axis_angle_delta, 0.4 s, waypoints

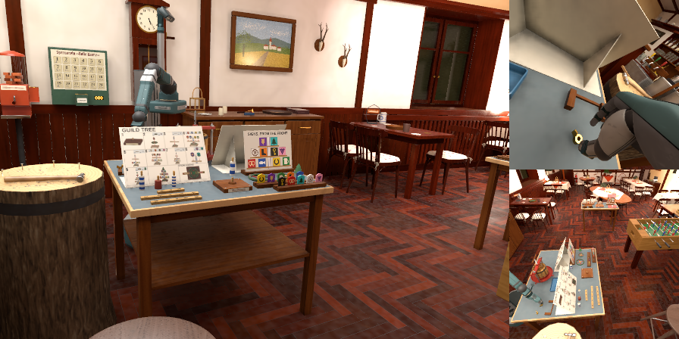R 119 -678 836, 0 1 -100, 6 -100 -1, 19, tips 15 23 124, 15 70 125, 6 44 74. Base. Camera 1008 -2580 1311, -11 96 -25, 99 13 5

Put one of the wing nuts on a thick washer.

position: -0.4 -0.3 -0.6; rotation: -0.81 0.54 -0.23 0.4; gripper: 1.4; thumb: 0.0 0.3 0.0; index: 0.0 -0.2 0.0; middle: 0.0 0.0 0.0
